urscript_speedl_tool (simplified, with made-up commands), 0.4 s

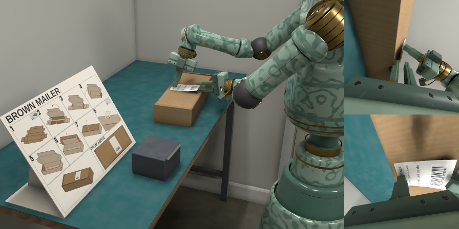R 15 598 1535, -32 93 -16, 93 27 -26, 0. L 115 596 1507, -85 17 49, -15 -98 9, 13. Base. Camera 688, 0 43 90, 100 -1 0

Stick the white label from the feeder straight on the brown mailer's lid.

right: speedl(in_tool([0.000, 0.000, 0.000, 0.00, 0.00, 0.00]), a=5)
right: rq_move(255)
left: speedl(in_tool([0.002, 0.008, -0.052, 0.00, 0.00, 0.00]), a=5)
left: rq_move(224)
set_base([0.000, 0.000, 0.000])
